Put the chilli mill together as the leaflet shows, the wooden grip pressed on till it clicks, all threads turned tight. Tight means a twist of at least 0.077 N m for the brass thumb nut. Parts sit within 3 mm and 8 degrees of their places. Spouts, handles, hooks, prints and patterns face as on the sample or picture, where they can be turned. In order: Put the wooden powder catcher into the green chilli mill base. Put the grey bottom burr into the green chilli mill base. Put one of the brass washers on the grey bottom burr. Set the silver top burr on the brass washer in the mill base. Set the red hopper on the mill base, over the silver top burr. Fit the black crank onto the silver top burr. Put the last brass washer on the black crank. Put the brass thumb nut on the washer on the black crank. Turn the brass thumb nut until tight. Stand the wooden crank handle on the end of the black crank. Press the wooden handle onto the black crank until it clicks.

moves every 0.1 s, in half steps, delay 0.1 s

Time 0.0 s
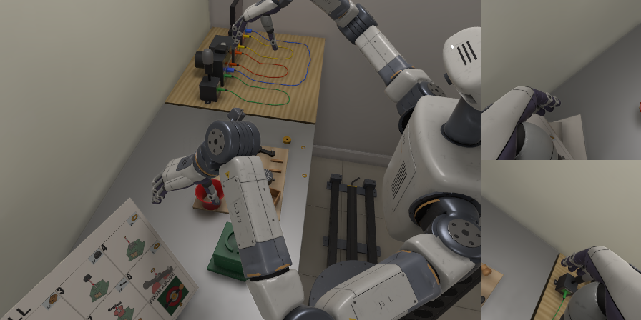C546 R512620485500600500403500524096t515488623i521606624m504606625r487607622l472604602e593619515 L473644364500600500597500476096t515512623i521394624m504394625r487393622l472396602e523636290

hold
B500504500
B500514500
B499528500
B499542500
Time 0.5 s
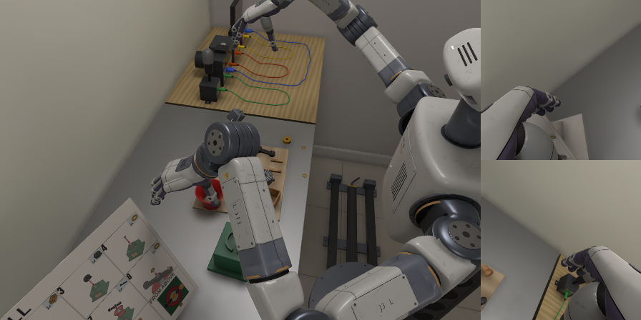C546 R511620483500600499403500524096t515488623i521606624m504606625r487607622l472604602e593619513 L472644362500600499597500476096t515512623i521394624m504394625r487393622l472396602e522636288

B500553500
B499560500
B498562500
B499563499
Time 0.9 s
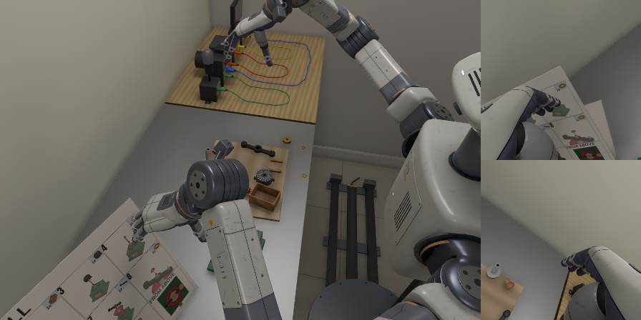C546 R506620460500600500403500524096t515488623i521606624m504606625r487607622l472604602e588619493 L467644338500600500597500476096t515512623i521394624m504394625r487393622l472396602e518636268

B500558499
B499551500
B499541500
B500527500
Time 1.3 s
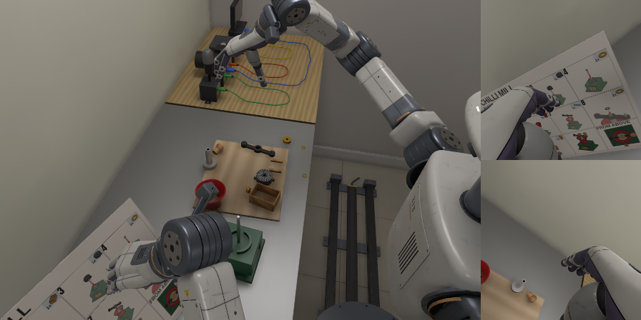C546 R500620436500600500403500524096t515488623i521606624m504606625r487607622l472604602e583619469 L461644315500600500597500476096t515512623i521394624m504394625r487393622l472396602e512636244

B500513500
hold
hold
hold
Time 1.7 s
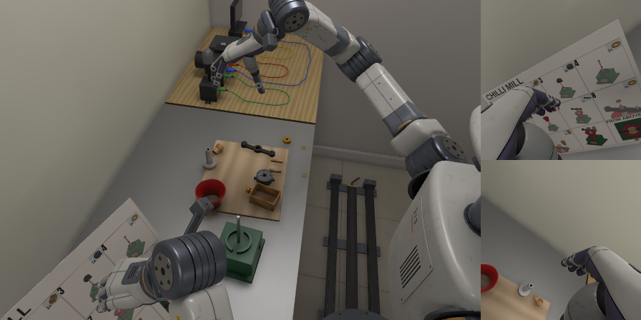C546 R499620432500600500403500524096t515488623i521606624m504606625r487607622l472604602e581619461 L460644310500600500597500476096t515512623i521394624m504394625r487393622l472396602e510636236

hold
hold
hold
hold
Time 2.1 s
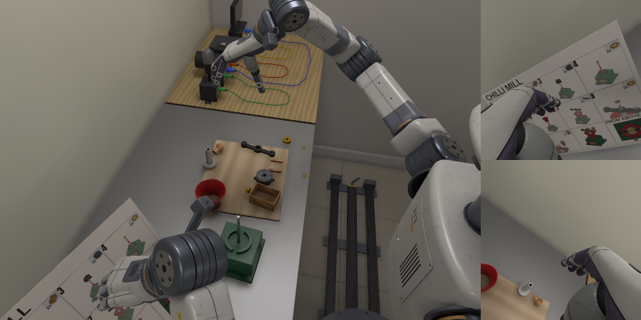C546 R499620432500600500403500524096t515488623i521606624m504606625r487607622l472604602e581619462 L461644310500600500597500476096t515512623i521394624m504394625r487393622l472396602e510636236

hold
hold
hold
L504498501501508504500
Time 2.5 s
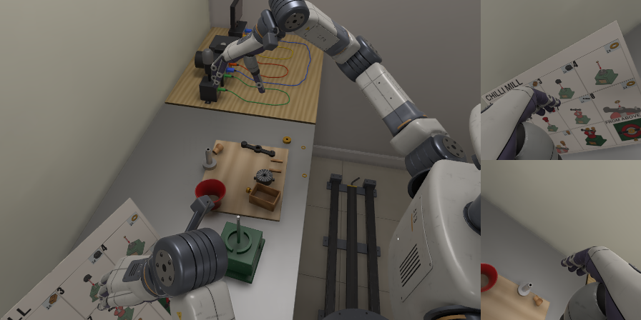C546 R500620432500600500403500524096t515488623i521606624m504606625r487607622l472604602e581619462 L461644310500600500597500476096t515512623i521394624m504394625r487393622l472396602e510636236

L509498507501518508500
L514498510504526511500
L518502509506532513500
L518506509506534513500
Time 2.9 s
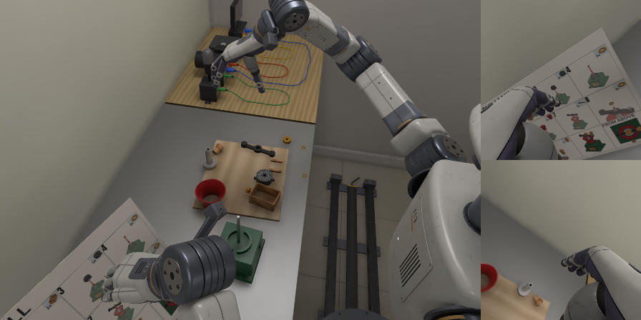C546 R500620432500600500403500524096t515488623i521606624m504606625r487607622l472604602e581619462 L463644312493600503591507460096t515512623i521394624m504394625r487393622l472396602e512639233

L516508510506534513500
L516510510508534513500
L516512510510536512500
L516514510510536512500
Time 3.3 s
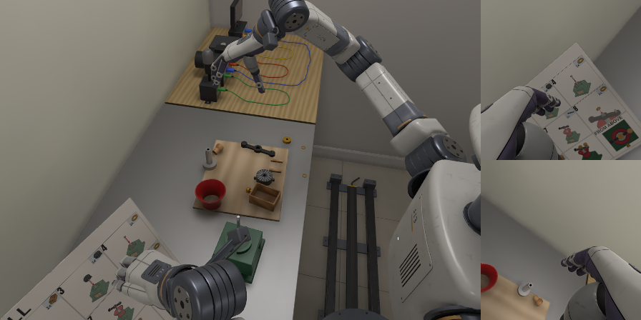C546 R500620432500600500403500524096t515488623i521606624m504606625r487607622l472604602e581619462 L466646314485598511577518440096t515512623i521394624m504394625r487393622l472396602e517644226

L513514508510534511500
L513514508512534508500
L513514508513536508500
L511516506513536508500
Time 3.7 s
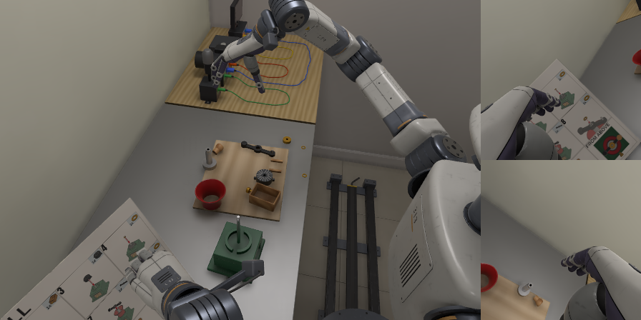C546 R500620432500600500403500524096t515488623i521606624m504606625r487607622l472604602e581619462 L468648316483596521561527426096t515512623i521394624m504394625r487393622l472396602e520648223

L511516506513534508500
L511514506513534508500
L512514508513534508500e514522489
L512514508513534506500e509518494
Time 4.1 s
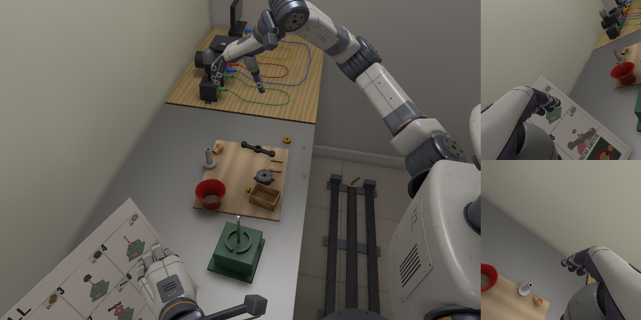C546 R500620432500600500403500524096t515488623i521606624m504606625r487607622l472604602e581619462 L471651319484592536537539415096t515512623i521394624m504394625r487393622l472396602e524654219

L512514508515534504500
L509514507515536504500
L510516509515536504500
L510516509514534502500
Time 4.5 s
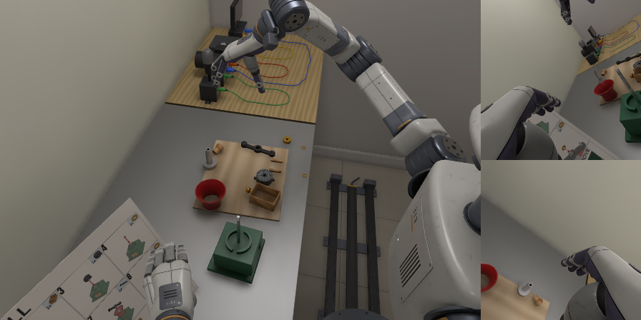C546 R500620432500600500403500524096t515488623i521606624m504606625r487607622l472604602e581619462 L473653320491588547517548414096t515512623i521394624m504394625r487393622l472396602e525658219

L510514509514534502500
L510510509512528500500
L507508507510522500500
hold
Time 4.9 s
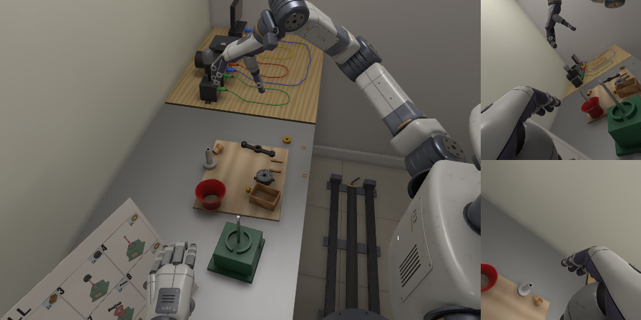C546 R499620432500600500403500524096t515488623i521606624m504606625r487607622l472604602e581619462 L476656322502583556498556417096t515512623i521394624m504394625r487393622l472396602e523665223

L502502500502504500500
L502500500
hold
hold
hold
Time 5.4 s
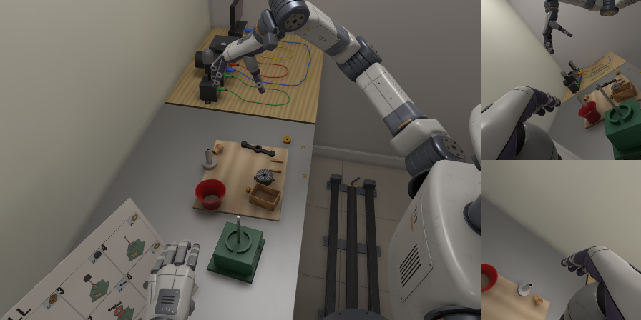C546 R500620432500600500403500524096t515488623i521606624m504606625r487607622l472604602e581619462 L476656323504582557495557418096t515512623i521394624m504394625r487393622l472396602e523666225

Ri501500500r500492501l500499501
Ri502500500m501500500r500462496l502480507
Rm502500500r502437471l505448498
Ri502500500m502500500r502448450l507438471
Rr502475452l505460452
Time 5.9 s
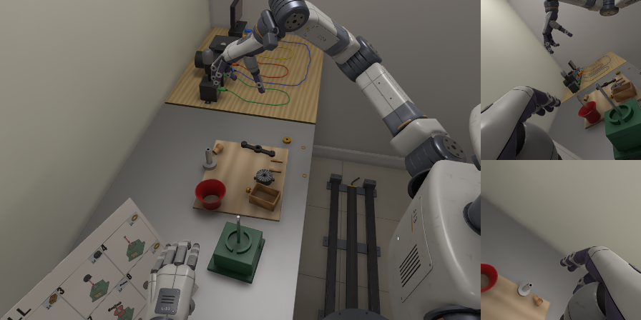C546 R500620432500600500403500524096t515488623i523605624m506606625r489544593l477551599e581619462 L476656323504582557495557418096t515512623i521394624m504394625r487393622l472396602e523666225

Rr501496474l502487463
Rl500501483
hold
Rr500500498l500501497
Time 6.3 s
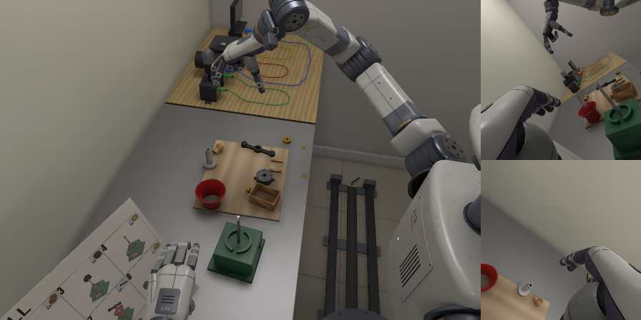C546 R500620432500600500403500524096t515488623i524605624m506606625r490540568l478539561e581619462 L476656323504582557495557418096t515512623i521394624m504394625r487393622l472396602e523666225

R499502496498498500500
R498506490496496501500
R499508484492494499500
R500512478488492500500e507500503
R499514470486488498500e511498504
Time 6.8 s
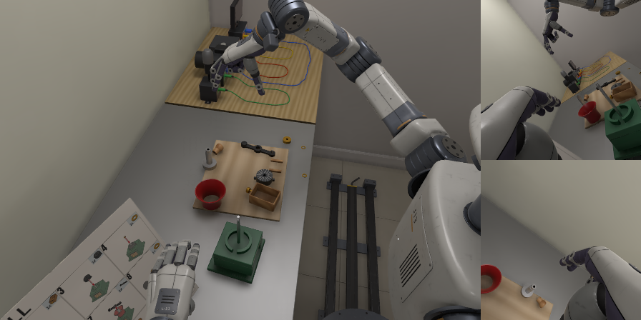C546 R499621430500600497402501522096t515488623i524605624m506606625r490540566l478539559e581620462 L476656323504582557495557418096t515512623i521394624m504394625r487393622l472396602e523666225

R502516461482486499500e509502505
R502518453478484500500e509506505
R503520447471484499500e511508506
R506518442467484497500e511508506
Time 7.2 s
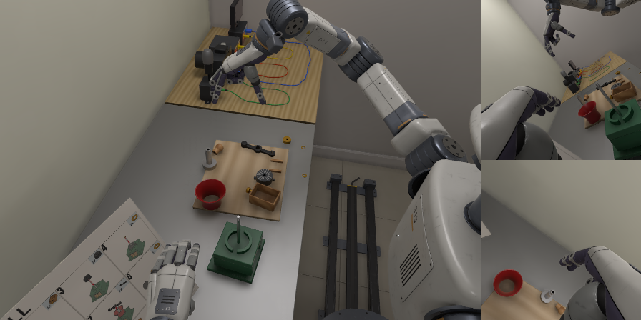C546 R500624422501599485401503512096t515488623i524605624m506606625r490540566l478539559e583620463 L476656323504582557495557418096t515512623i521394624m504394625r487393622l472396602e523666225

R510514438461484496500e515508508
R513512435457484497500e515510508
R515504431451484496500e515510508
R519498430446488493500e520510509
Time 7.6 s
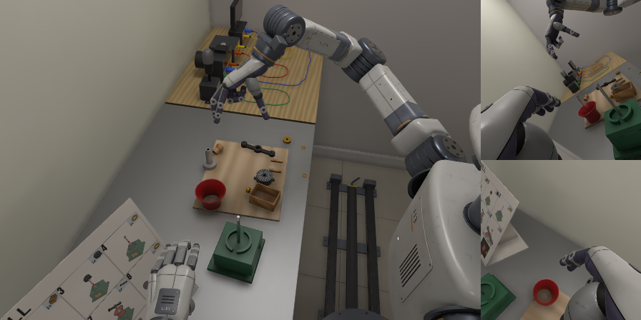C546 R501627408506592460400507499096t515488623i524605624m506606625r490540566l478539559e586622464 L476656323504582557495557418096t515512623i521394624m504394625r487393622l472396602e523666225

R519490432442492492500e522508509
R520480436438494490500e522510509
R515470445433498489500e522514509
R509462456429504486500e522516509
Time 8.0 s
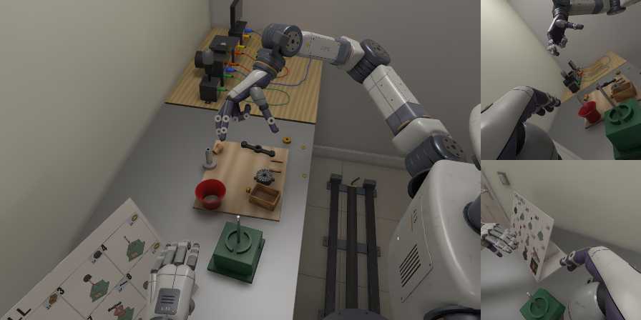C546 R506623391516564425401510488096t515488623i524605624m506606625r490540566l478539559e591624466 L476656323504582557495557418096t515512623i521394624m504394625r487393622l472396602e523666225

R503456469426510480500e526516510
R495452485423516475500e528514509
R485448496420520469500e524516508
R475446506416522459500e515516506
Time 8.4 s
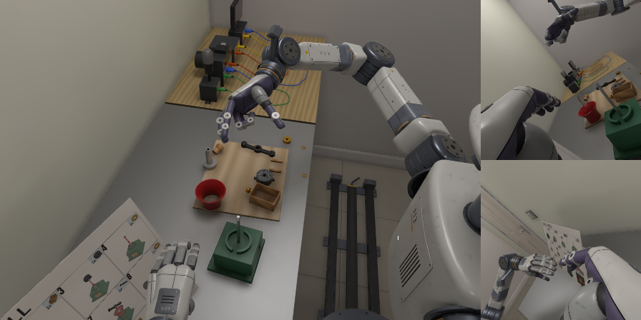C546 R506614384515521404402516488096t515488623i524605624m506606625r490540566l478539559e595626468 L476656323504582557495557418096t515512623i521394624m504394625r487393622l472396602e523666225

R466444512412522448500e507512503
R453444522406522437500e500510502
R441452536405522431500e492510499
R431470550402520425500e490510500
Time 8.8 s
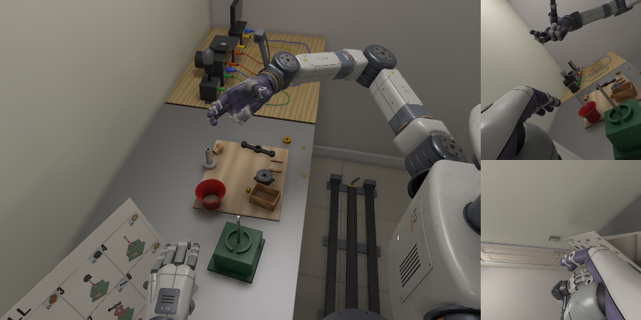C546 R497598388490451413413547483096t515488623i524605624m506606625r490540566l478539559e596629468 L476656323504582557495557418096t515512623i521394624m504394625r487393622l472396602e523666225

R428494557404520421500
R429524559405518417500
R434550554407518416500
R440572551409520416500
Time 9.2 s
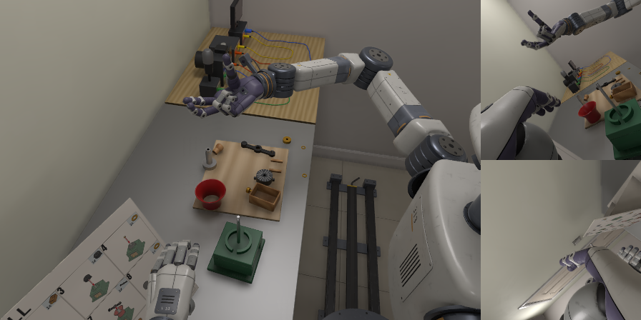C546 R480598402444426463443567452096t515488623i524605624m506606625r490540566l478539559e593631468 L476656323504582557495557418096t515512623i521394624m504394625r487393622l472396602e523666225

R446582550408522414500e479510495
R455584544411522416500e479508495
R469588534413522415500e474502492
R485592519417524417500e477504494
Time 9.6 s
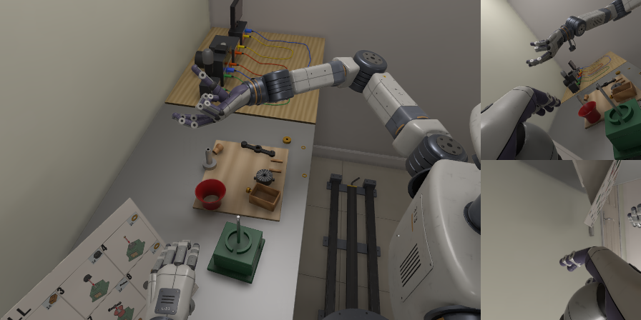C546 R468616414407466513470550419096t515488623i524605624m506606625r490540566l478539559e589632467 L476656323504582557495557418096t515512623i521394624m504394625r487393622l472396602e523666225

R501598508423524416500e474504492
R519604505429524417500
R534604508437526417500
R548602508445526416500
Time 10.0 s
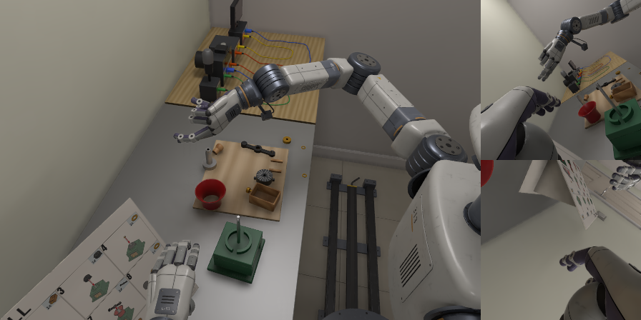C546 R469636416408527529476520405096t515488623i524605624m506606625r490540566l478539559e586633466 L476656323504582557495557418096t515512623i521394624m504394625r487393622l472396602e523666225

R561594502450524417500
R568576495454522422500
R571560488459518428500
R571542486467514435500
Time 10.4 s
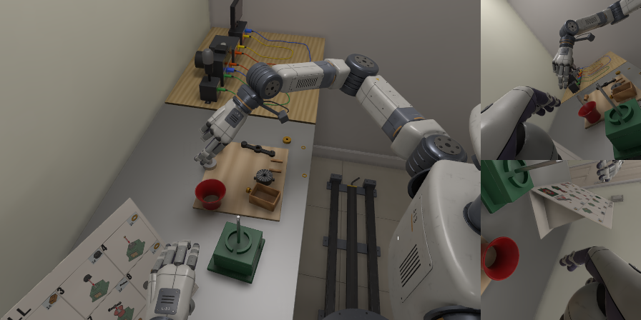C546 R484659416451585520463501407096t515488623i524605624m506606625r490540566l478539559e585635466 L476656323504582557495557418096t515512623i521394624m504394625r487393622l472396602e523666225

R570530484469510438500
R566518483472508444500
R558508484477506449500
R553502487482504456500
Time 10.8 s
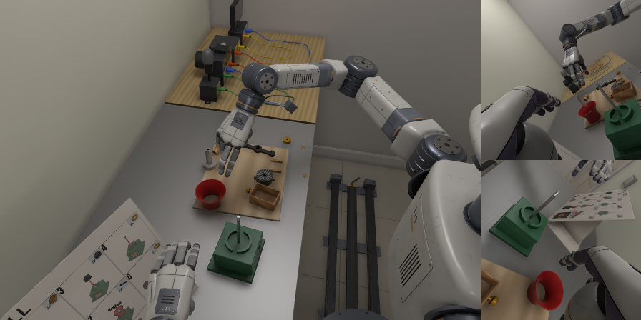C546 R500665412491600502457498410096t515488623i524605624m506606625r490540566l478539559e584636466 L476656323504582557495557418096t515512623i521394624m504394625r487393622l472396602e523666225

R545498488483504462500
R537496492487502470500
R530496495490500475500
R522496496493500483500
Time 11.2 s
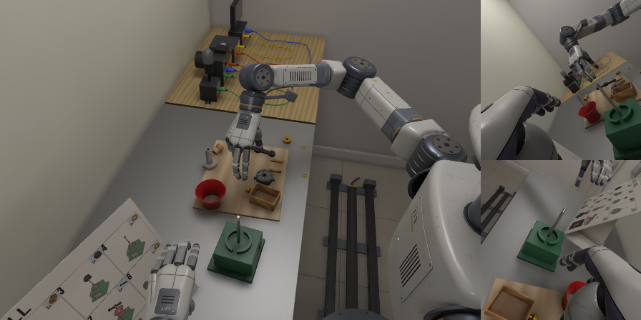C546 R509665409514599492454499411096t515488623i524605624m506606625r490540566l478539559e584636466 L476656323504582557495557418096t515512623i521394624m504394625r487393622l472396602e523666225

R511496496496500489500
R506498499
hold
hold
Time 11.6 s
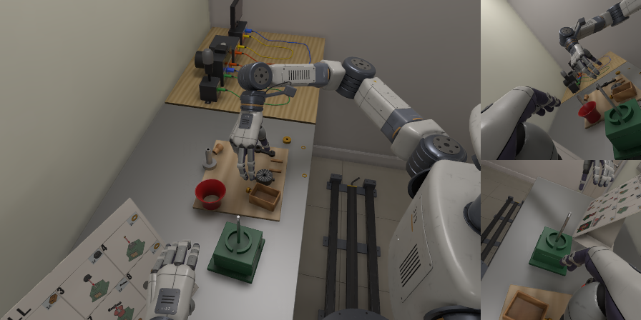C546 R512664409523597488454500411096t515488623i524605624m506606625r490540566l478539559e583636465 L476656323504582557495557418096t515512623i521394624m504394625r487393622l472396602e523666225

R500504500t500501500i500499500m500499500
R500528498t500512501i500485501m500488500
R500556498
R500584500t500514501i500488500m500488500
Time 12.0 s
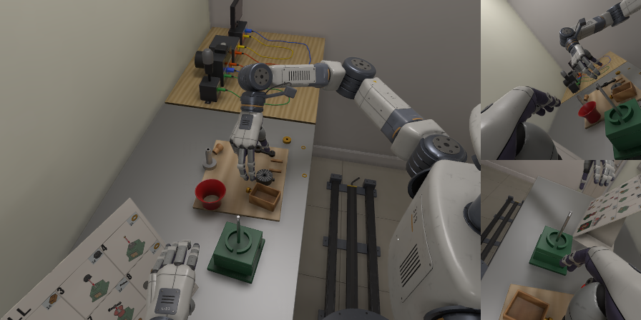C546 R512668408523597489455500411088t515495624i524596626m506599625r490540566l478539559e584638466 L476656323504582557495557418096t515512623i521394624m504394625r487393622l472396602e523666225

R498596502t500504500m500495500
R500592500t500505500m500495500
R500570500t500504500i500498500m500498500
R500538500t500513500i499494500m500495499r500501498l501500499
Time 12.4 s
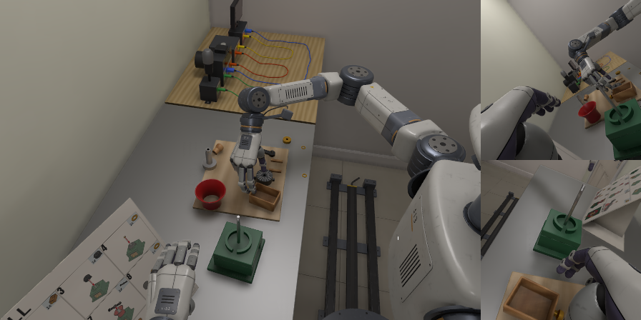C546 R512684409523597488455500411072t515503624i524589625m506591625r490540566l478539559e585644466 L476656323504582557495557418096t515512623i521394624m504394625r487393622l472396602e523666225

R500512500t500501500i499500500m500498500r500500501l501500500
R500500500i500502500r500500501
hold
hold
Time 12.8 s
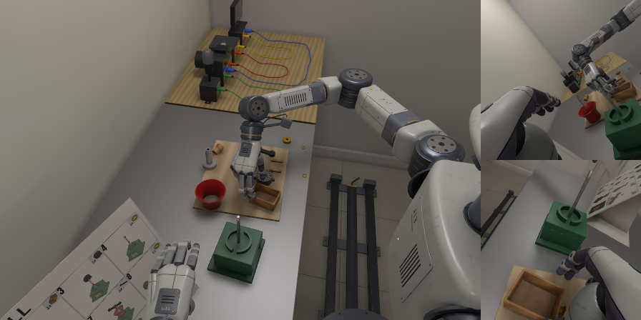C546 R512689409523597488455500411065t515508625i523587625m506588625r490540566l479539559e585645466 L476656323504582557495557418096t515512623i521394624m504394625r487393622l472396602e523666225

R500516500
R500530502t500499500
R500536502
R500528502498498500500
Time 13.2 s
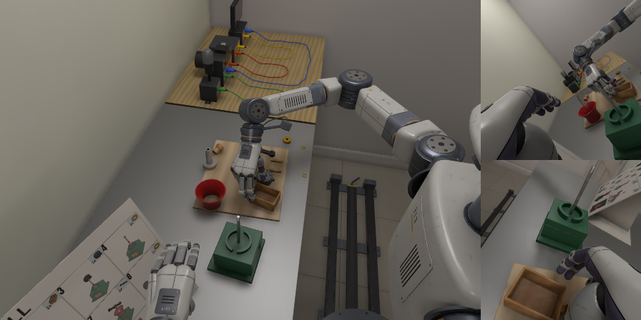C546 R512692409523597489455500411067t515506624i524588625m506588625r490540566l479539559e585647466 L476656323504582557495557418096t515512623i521394624m504394625r487393622l472396602e523666225

R500526500
R500520500t500505500i500495500m500495500
R500514500
R500506500i500495500m500495500
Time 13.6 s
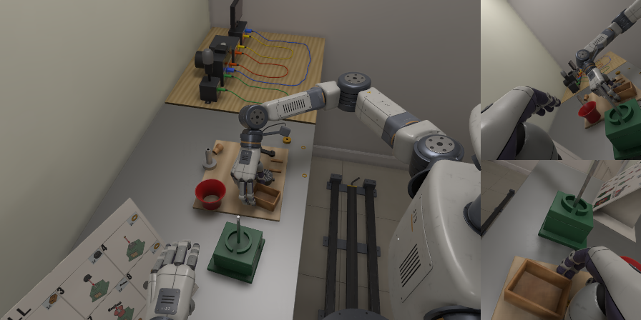C546 R512698409523597488455499411066t515506624i524587625m506587625r490540566l479539559e585649466 L476656323504582557495557418096t515512623i521394624m504394625r487393622l472396602e523666225

R500502500t500504500i500495500m500495500
Rt500504500i500495500m500495500
Rt500504500i500495500m500495500
Rt500501500i500499500m500499500
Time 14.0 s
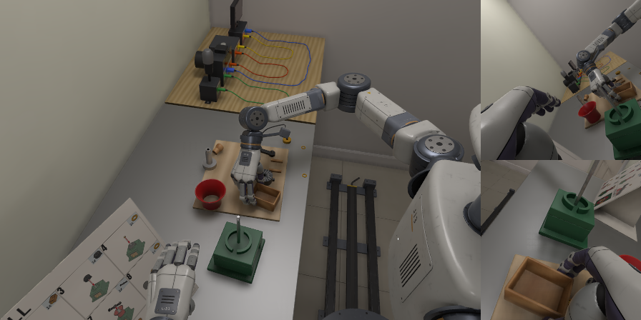C546 R512698409523597488455499411054t515511624i524580625m506580625r490540566l479539559e585649466 L476656323504582557495557418096t515512623i521394624m504394625r487393622l472396602e523666225

Rt501513499i500495500m500495499r500500498l500500499
Rt502525496i499489499m500490497r500500497l500500497
Rt502533493i499485498m500485496r500500497
Rt502531493r500500497l501500497
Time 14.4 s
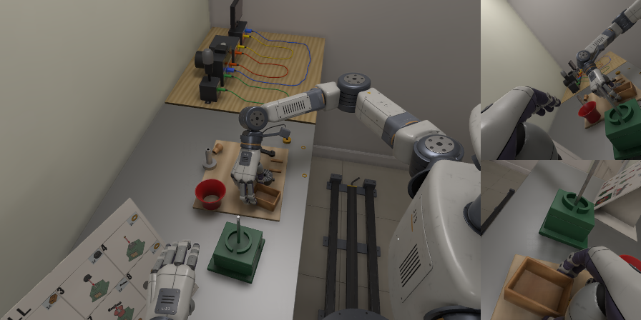C546 R512698409523597488455499411051t515513624i524579626m506579625r490540565l479539558e585649466 L476656323504582557495557418096t515512623i521394624m504394625r487393622l472396602e523666225

Rt502532492i498482496m500483495r500500497
Rr500500497l501501498
Ri498482497r500500497l500500498
hold
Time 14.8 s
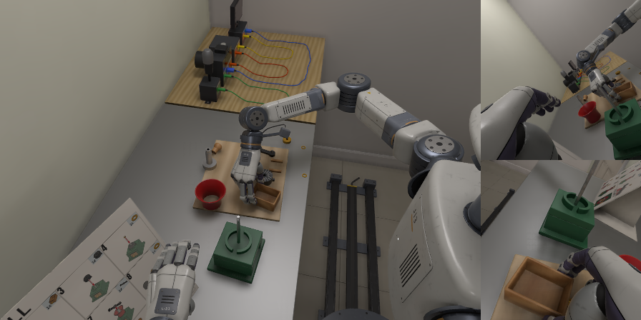C546 R512698409523597488455499411050t515514624i524578625m507579625r490540560l479540555e585649466 L476656323504582557495557418096t515512623i521394624m504394625r487393622l472396602e523666225

Rt503533492i499483497m499484496r500501497l500500498
R502492498500498500500
R501480496500492500500
R502476489500482500500r500501499l500501499
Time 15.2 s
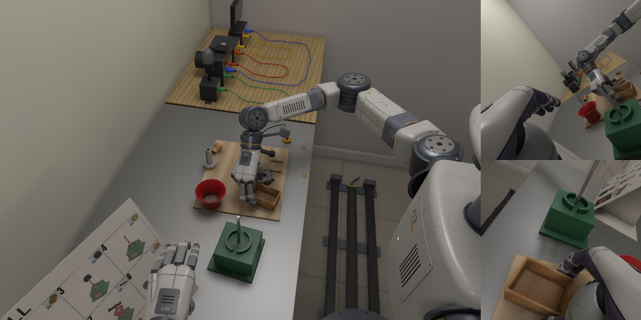C546 R513697409523597488456499410050t515514624i524579625m506579625r490541557l479540552e585649466 L476656323504582557495557418096t515512623i521394624m504394625r487393622l472396602e523666225

R503480481500472500500e472490491
R506484477500464500500
R506484475500460500500r499501499l500501499
R508486472500460498500
